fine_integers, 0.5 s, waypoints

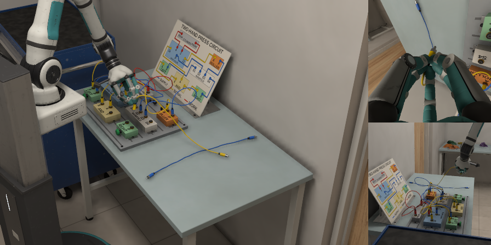R 386 -93 217, 0 -66 -75, 96 20 -17, 8, tips 0 -12 148, 11 -4 147, 8 10 148, -6 10 147, -10 -4 147. Base. Camera -770 -1561 1346, 58 59 -55, 71 -70 0
38608,-9298,21738,15688,20672,-7763,768,0,-1203,14782,1076,-355,14711,781,974,14766,-553,951,14701,-1049,-422,14734,0,0,0

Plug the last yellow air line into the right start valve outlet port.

41731,140,14928,17929,17335,-4338,0,0,-1066,14630,931,-290,14705,599,890,14611,-558,51,14286,-449,178,14234,14,-19,-3
